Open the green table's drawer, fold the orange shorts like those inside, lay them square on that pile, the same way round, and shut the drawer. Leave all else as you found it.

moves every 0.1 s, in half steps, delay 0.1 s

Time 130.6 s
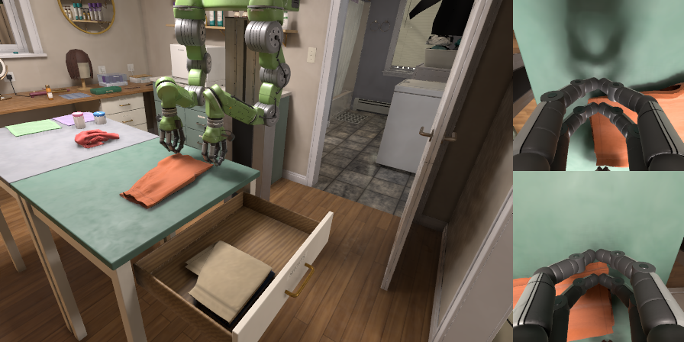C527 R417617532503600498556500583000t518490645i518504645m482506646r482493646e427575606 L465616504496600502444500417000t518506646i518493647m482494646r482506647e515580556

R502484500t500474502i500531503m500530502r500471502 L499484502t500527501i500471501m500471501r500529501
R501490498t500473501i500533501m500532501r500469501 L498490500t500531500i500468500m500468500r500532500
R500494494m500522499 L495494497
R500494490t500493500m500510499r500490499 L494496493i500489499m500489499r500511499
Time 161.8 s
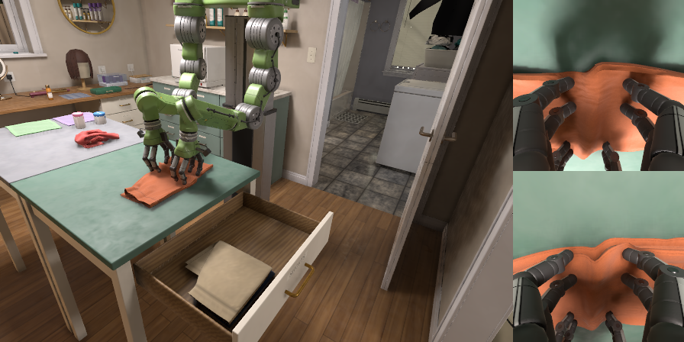C527 R413621500513599495544499590061t518461646i518538646m482538646r482462646e421574578 L442621481490599506456501410060t518538647i518462647m482462647r482538647e496578534

R497492503
R493494504
R495500503 Lt500501500
R499504502i500499499 Li500502499
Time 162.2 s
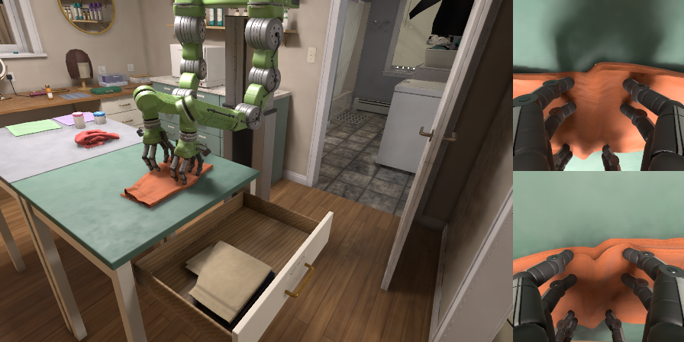C527 R413620501513599494544499590061t518461646i518539647m482538646r482462646e421573578 L442621481490599506456501410060t518538647i518462647m482462647r482538647e496578534

R500506502
R500508500
Lt500501500
R500502502
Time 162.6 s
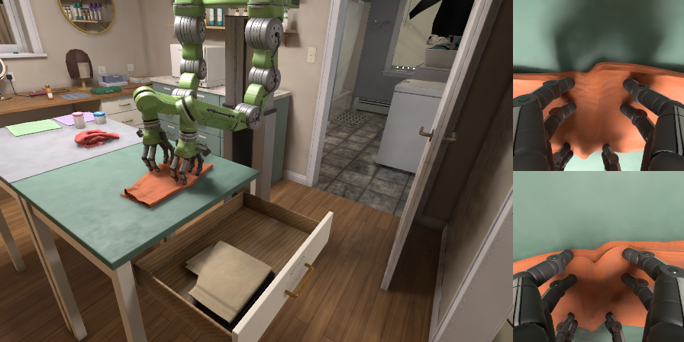C527 R412621501513599494544500590061t518461646i518539646m482538646r482462646e421574578 L442621481490599506456501410059t518538647i518463646m482462647r482538647e496578534

hold
Ri500499501
hold
Li500500501
R500504502
L500504502
hold
Ri500498501
hold
L500502502
Li500499500
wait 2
R501502504t500506500i500494500m500494500r500506500 L501502504t500495500i500506500m500506500r500494500
R503502505t500511500i500489500m500489500r500511500 L504504507t500489500i500512500m500511500r500489500
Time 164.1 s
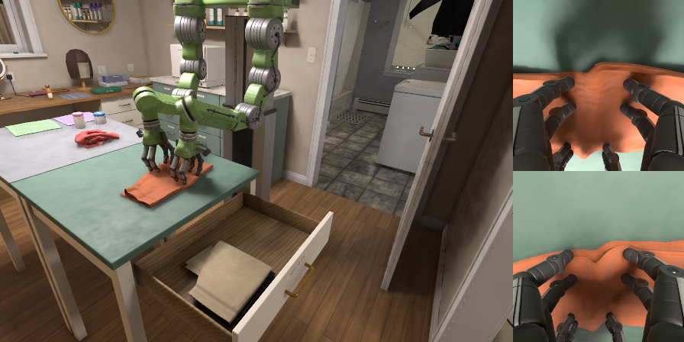C527 R412621501513599495544499590061t518461646i518539647m482538646r482462646e421574578 L442621481490599506456501410060t519538646i518462647m482462647r482538647e496578534

R504504507t500512500i500488500m500488500r500512500 L504504509t500488500i500512500m500512500r500488500
R504502509t500510500i500488500m500489500r500511500 L504502509t500488500i500512500m500511500r500489500
R504502507t500505500i500500499m500495500r500505500 L504504509t500495500i500506500m500506500r500495500
R501504506t500501500i500498499m500499500r500501500 L504504509t500494500i500505500m500504500r500496500
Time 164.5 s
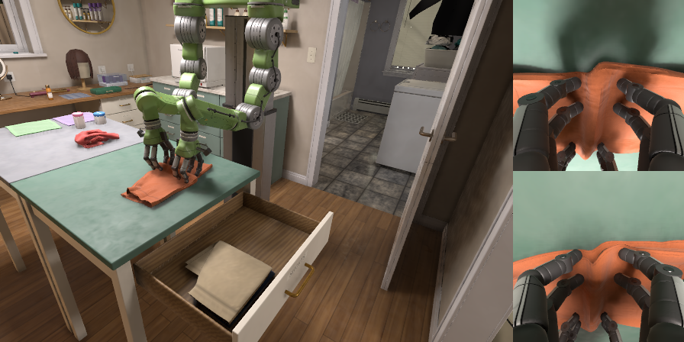C527 R413621502513599495544499590042t518474646i518532647m482527646r482473646e421574579 L443621482490599506456501410041t518529647i518472647m482473647r482527647e497578535

R501502506t500512496i500480494m500483494r500517494 L504504509t500492498i500510497m500510497r500490497
R504502509t500524491i500464487m500467486r500533486 L505504511t500479493i500526490m500526490r500474490
R504502509499500502500t500529486i500457480m500460478r500540478 L505504511t500470487i500538481m500537481r500463481
R504500509t500518492i500474488m500475488r500526487 L505502511t500480492i500525489m500524489r500476489
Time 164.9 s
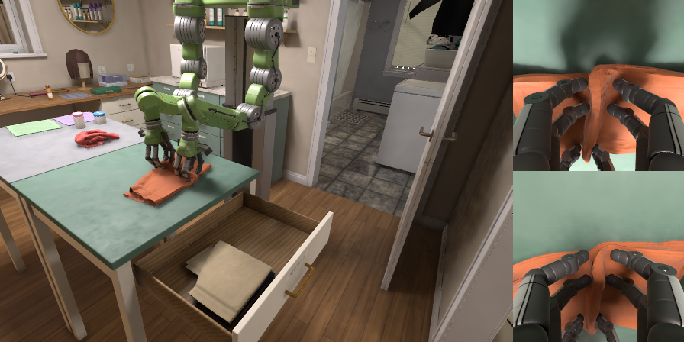C527 R414621503513599494544499590013t518487643i518515642m482511642r482488642e422574581 L443621483490599506456501410022t518521645i518483644m482485644r482515644e498578536

R504500507t500508498i500489497m500485495r500516494 Lt500493499i500509498m500512496r500488497
R503502503t500502501i500497501m500493499r500508499 L503502505t500497501i500503501m500507499r500494500
Rt500500501i500500502m500497500r500505500 Lt500499501i500500502m500503500r500497501
R500502502t500499502i500502503m500499501r500503501 Li500499501m500502500r500498500
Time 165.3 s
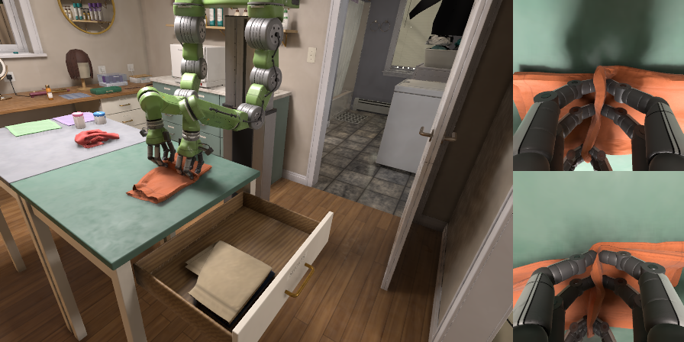C527 R414622504512599494544500590000t518492642i518508641m482508642r482491642e422575582 L444621484490599506456501410004t518513644i518493642m482491643r482509643e499578537

Rt500498502i500504503m500500501r500501501 Lt500500501i500498502m500501501r500500501
Rt500498502i500504502m500501501r500500501 Li500497502m500500501r500501501
Ri500504502m500501501r500499501 Lt500501501i500497502m500499501r500502501
Rt500499501i500504502m500501501 Lr500501501
Ri500504502r500499501
Ri500504502
R500500502m500501501r500499501 L500500502t500501501i500498501r500501500
R500496502t500499501i500505502r500499501 L500496502i500497501m500499501
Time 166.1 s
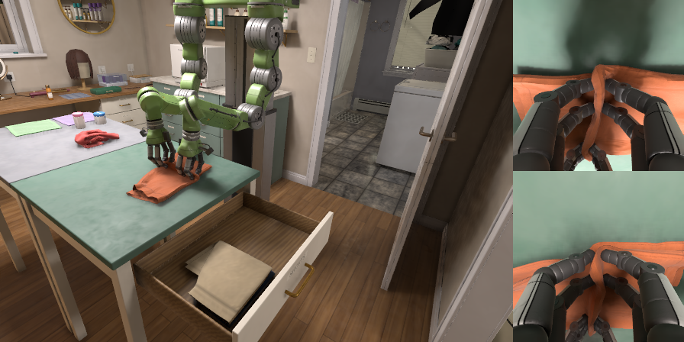C527 R414622504512599494544500590006t518489645i518511644m482511645r482489645e422575582 L444621484490599506456501410008t518513645i518490645m482489645r482511646e499578537

R501492504 L500492502
R500486502 L500486502
R500480502 L500480502
R500472502 L500470502
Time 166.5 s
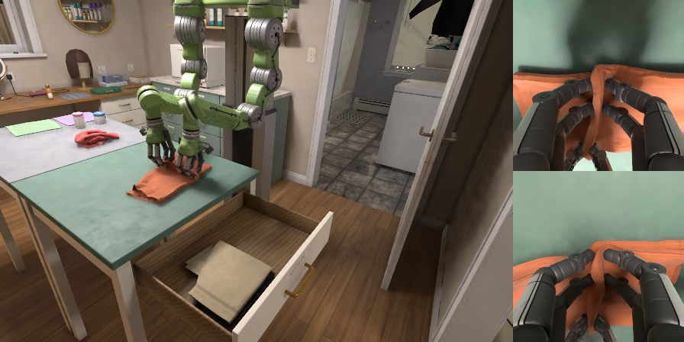C527 R414620504512599494544500590010t518488646i518515646m482512646r482488646e422574582 L444620484490599507456502410011t518515646i518487646m482488646r482512646e499578537

R500464502 L500464502r500501501
R500460502 L500462502m500499500
R500466502 L500466500
R500482502t500494501i500502501m500506501r500495501 L500480500t500501501i500497501m500496501r500503501
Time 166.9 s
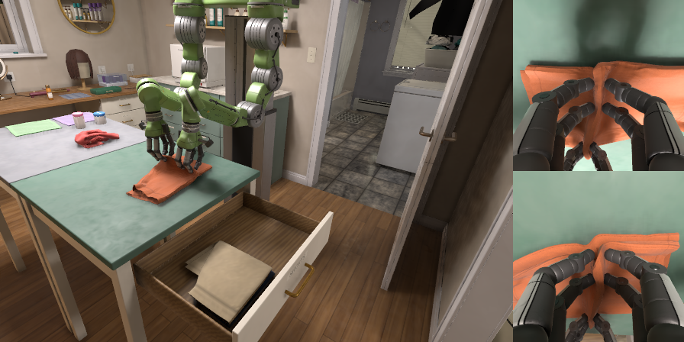C527 R414613504512599494544500590011t518488646i518515646m482512646r482488646e422572581 L444613484490599507456501410012t518515646i518487646m482488646r482513646e498575536

R500494502t500489501i500508501m500511501r500489501 L500494502t500507500i500492500m500491500r500508500
Rt500490500 Lt500508500i500491500m500490500r500509500
Rr500493500 Li500493500
hold
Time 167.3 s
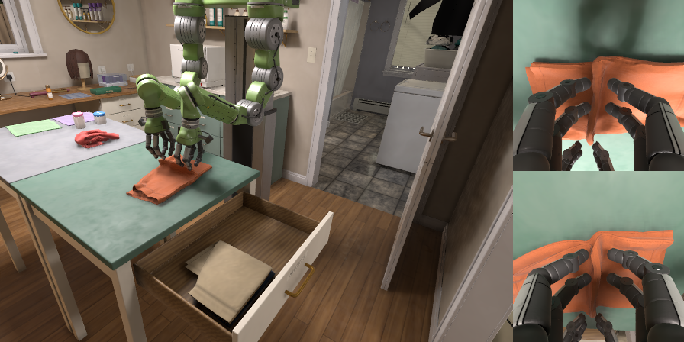C527 R414611504512599494544500590026t518479647i518521647m482520647r482480647e422571580 L444611484490599507456502410023t518520646i518481646m482481646r482519647e497574536

R503498503t500504500i500496500m500496500r500505500 L500498498t500497500i500502500m500503500r500497500
R513498509500502502500t500505500i500494500m500494500r500506500 L489498480498502499500t500496500i500504500r500495500
R522500515503504505500t500505500 L475498459495504497500t500496500m500505500e473488468
R527500516503504505500t500505500i500494500m500494500r500506500 L471498450493504498500t500496500i500504500m500505500r500495500e467486461
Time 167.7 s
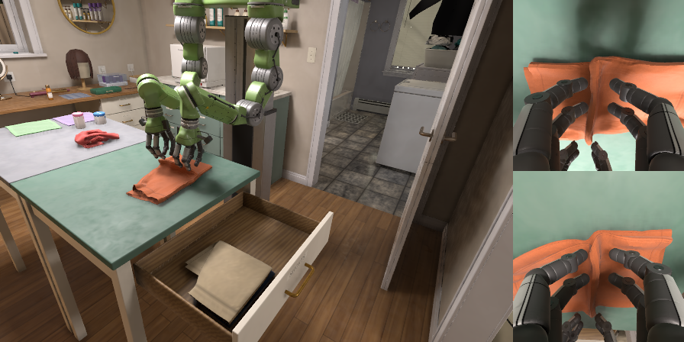C527 R415611505511599494545500589024t518481647i518520647m482520647r482481647e422571581 L443610482490599506455501410024t518520646i518480646m482480646r482520647e496574534

R529500515503502505500t500505500i500494500m500494500r500506500 L471500450493502498500t500496500i500504500m500505500r500495500e468488463
R527500518503504505500t500505500i500494500m500494500r500506500 L474500453493502498500t500496500i500504500m500505500r500495500e470490464
R525498516501504506500t500505500i500494500m500494500r500506500 L474496455493504498500t500496500i500504500m500505500r500495500e471488468
R525498516501502504500t500505500i500494500m500494500r500506500 L477498458493504498500t500496500i500504500m500505500r500495500
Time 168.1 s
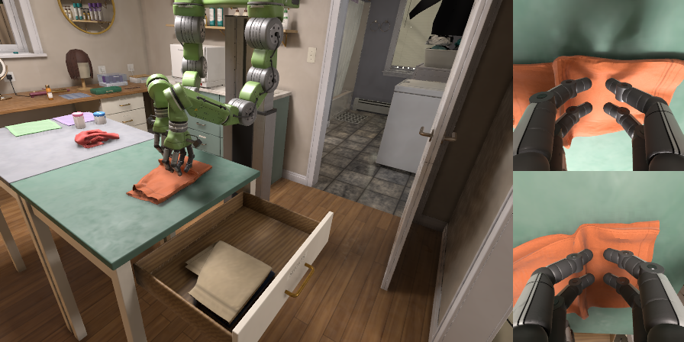C527 R421611508507600497547500588011t518487647i518513647m482513647r482487647e425572584 L437611471493600502453499412015t518515646i518484646m482485646r482514647e489571526

R524498515503502503500t500505500i500494499m500494499r500506499 L478498460494502500500t500496500i500504500m500505500r500495500
R522500513503504503500t500505500i500494499m500494499r500505499 L479498464494502500500t500496500i500504500m500505500r500495500
R519500512503502503500t500505500i500496500 L479498466494502500500t500496500i500504500m500505500r500495500
R517500512503502503500t500507497i500489495m500488495r500512495 L482498468494502500500t500496500i500504500m500505500r500495500
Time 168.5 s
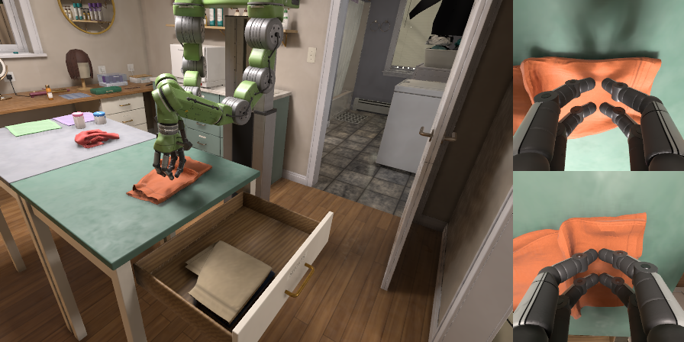C527 R425611511503600498549500587000t518493647i518507647m482507647r482493647e426572586 L432611462494600499451496413005t518510646i518489646m482491647r482509647e483568519

R517500512t500511494i500483491m500482491r500519491 L484498471496502499500t500496501i500504501
R515500511500502502500t500504498i500493497m500492497r500508497 L486498477496502499500t500496500i500504500
R515498509500502502500t500503499m500493498 L489498480496502499500t500499500i500501500m500504499r500496499
R513498509i500495499m500494498r500506498 L489498482t500491496i500514494m500516493r500485493
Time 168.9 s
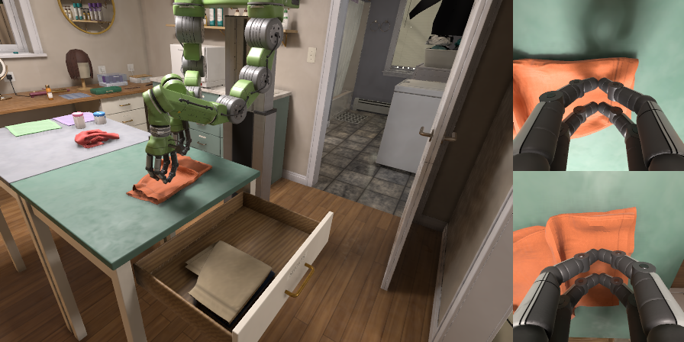C527 R429611513501600499550500586000t518494646i518505646m482506647r482495647e427572587 L428611455496600496450494414000t518506647i518492647m482493647r482507648e480566515

R510500508502500501500t500503498i500495498m500494497r500506497 L490500486t500496498i500506497m500508497r500492497
R508500506 L493500489498500500500t500493497i500510496m500512495r500488495
R507500504 L496500493t500497499i500505498m500507497r500493497
R505502505 L497502497i500505498m500506497
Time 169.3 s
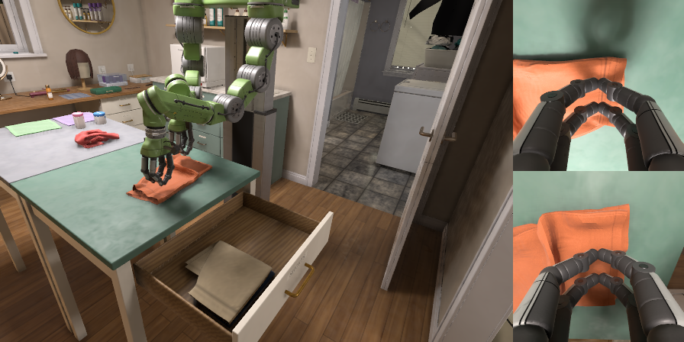C527 R431611514500600500551500586000t518493646i518506647m482506647r482494647e428572588 L426611451496600495449493414000t518505647i518493647m482494647r482506648e477564512

R505508505e501498504 L500506498r500494497
R505514505t500503499r500506498e499500504 L500512500t500497498i500504498m500506497
R503518503m500495498r500505498e500504506 L500516500
R503524503i500496498 L500522500r500494497
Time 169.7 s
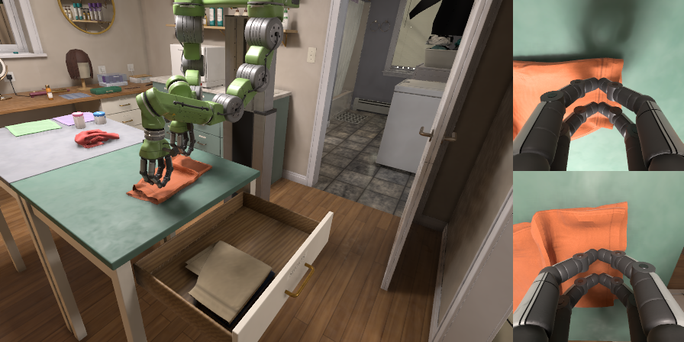C527 R432613515500600500551500586000t518493646i518505647m482506647r482494647e428572589 L425613450496600495449493414000t518506647i518493647m482494647r482506647e477564512

R502526501r500505497 L498524500
R502528501t500503498m500495497 L498526500
R500526502 L500526502m500505497r500495497
R500516502t500508496i500489494m500488494r500513494 Li500505498m500506497r500492497
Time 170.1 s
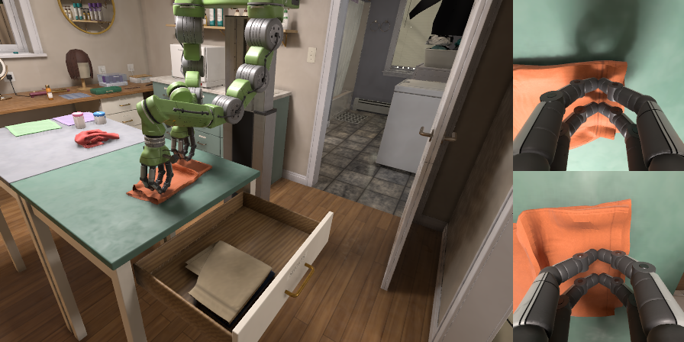C527 R432618515500600501551499586000t518493646i518506646m482506647r482494647e428574590 L425618450496600495449493414000t518506646i518493647m482494647r482506647e477565512

Rt500520489i500473483m500472483r500529483 L503504503t500486493i500520489m500522488r500477488
Rt500529481i500461470m500460469r500541469 Lt500476485i500534476m500536475r500463474
Rt500529480i500460468m500459467r500541467 L500500502t500471480i500540468m500543466r500457465
Li500540469
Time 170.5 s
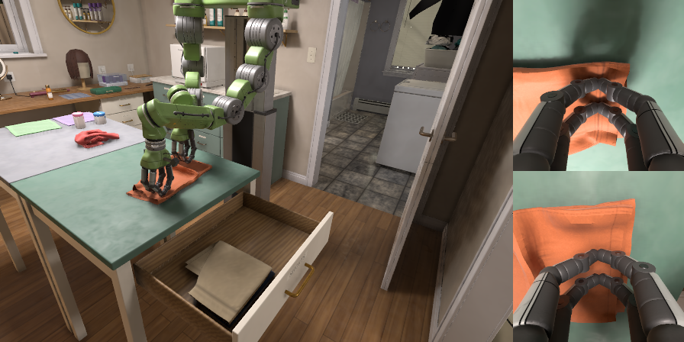C527 R432621515500600500551500586000t518495645i518504645m482505646r482496645e428575590 L425620450496600494449493414000t518504646i518494645m482495646r482504646e477566512

R500500502i500460469m500459468r500540468
R500502502t500528481 L500500502m500542467r500457466
Rm500458468r500541468
L500500502t500472481
R500502502 L500500502
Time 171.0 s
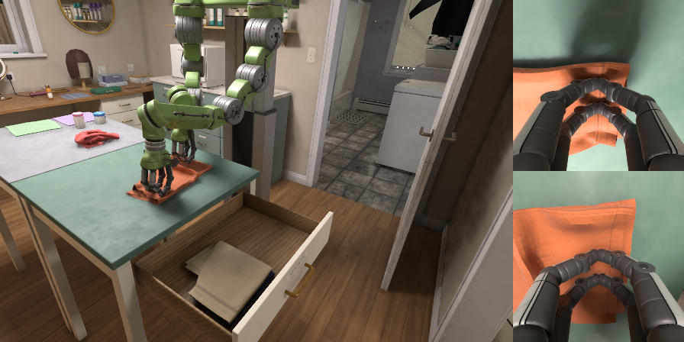C527 R432621515500600500551500586000t518495645i518504645m482505646r482496645e428575590 L425620450496600494449493414000t518504645i518494645m482495646r482504646e477566512

L500502502
hold
hold
hold
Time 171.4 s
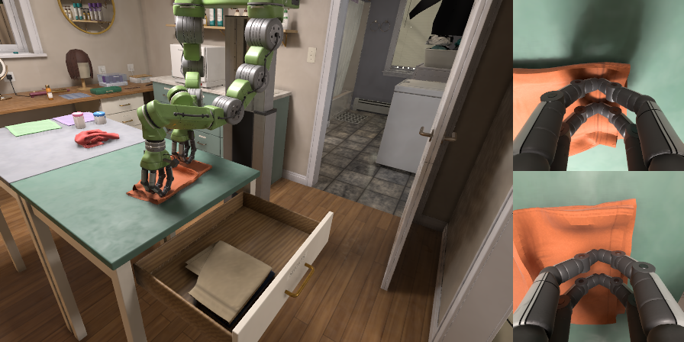C527 R432621515500600500551500586000t518495645i518504645m482505646r482496646e428575590 L425621450496600494449493414000t518504645i518494645m482495646r482504646e477566512

R500502502 L500500502
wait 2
L500502502
R500502502
L500500500
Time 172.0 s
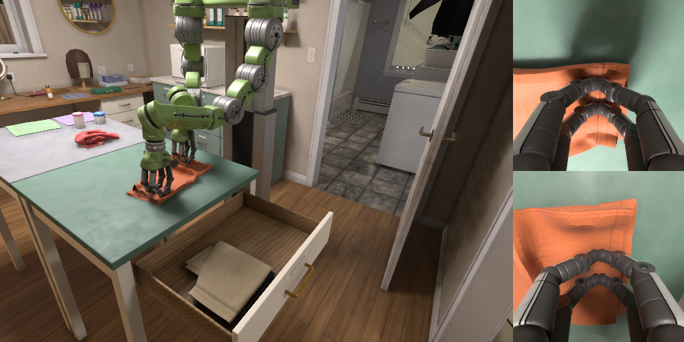C527 R432621515500600500551500586000t518495645i518504645m482505646r482496646e428575590 L425621450496600494449493414000t518504645i518494645m482495646r482504646e477566512

R503502503 L497500497
R503502505 L497500495
L496500493
R501502506 L496500493
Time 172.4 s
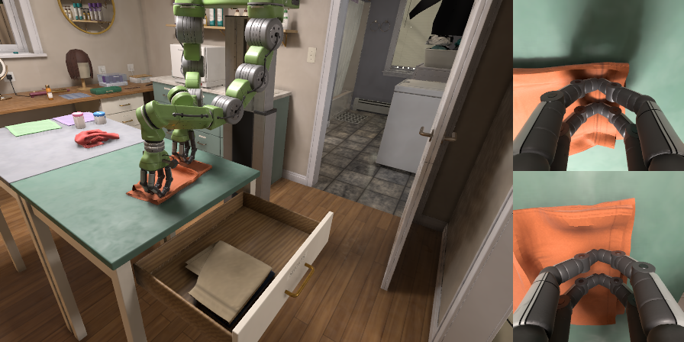C527 R433622515500600500551500586000t518495645i518504645m482505646r482496646e428575591 L424621449496600495449493414000t518503645i518494645m482495646r482504646e477565511

L495500495
R503502505 L495500495
R503502505 L495500495
L495500495
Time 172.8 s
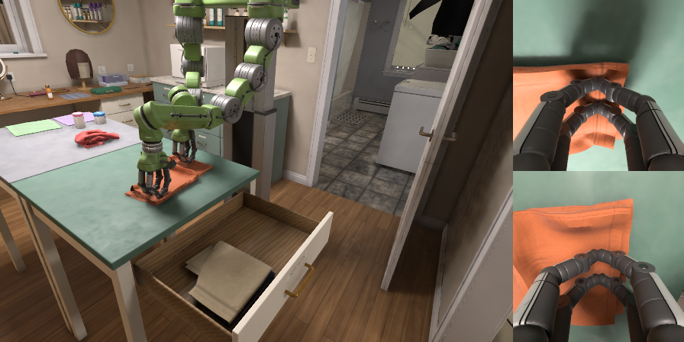C527 R433622516500600500551500586000t518495645i518504645m482504646r482495646e428575591 L423621448496600495449493414000t518503645i518494645m482495646r482504646e476565510

R501504506 L497500495
R503502505 L496502493
R504502507 L494502493
L495500495
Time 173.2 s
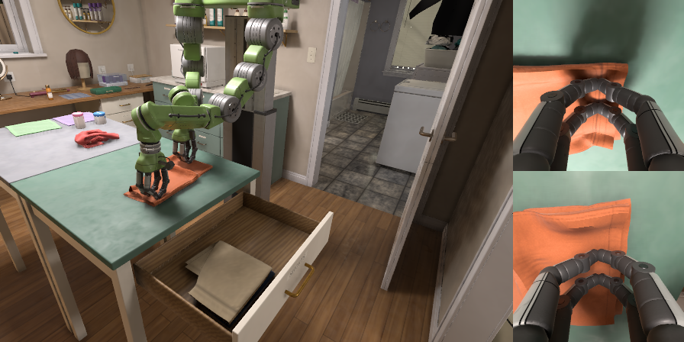C527 R433622517500600500551500586000t518495645i518504645m482504646r482495646e428575592 L422621446496600495449493414000t518503645i518494645m482495646r482504646e475563509

R501502506 L497500495
L496500493
R503504505 L494500493
L495502495
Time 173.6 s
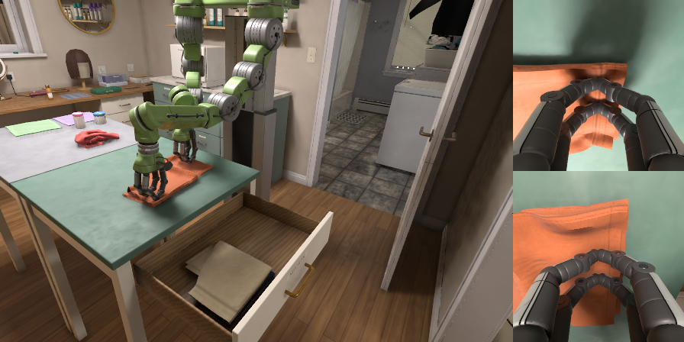C527 R433622517500600500551500586000t518495645i518504645m482504646r482495646e428575592 L421621445496600495449493414000t518503645i518494645m482495646r482504646e474562508

R502502508 L495502495
R502502508500502500500 L497500495
L497500495
R503504505 L494500493
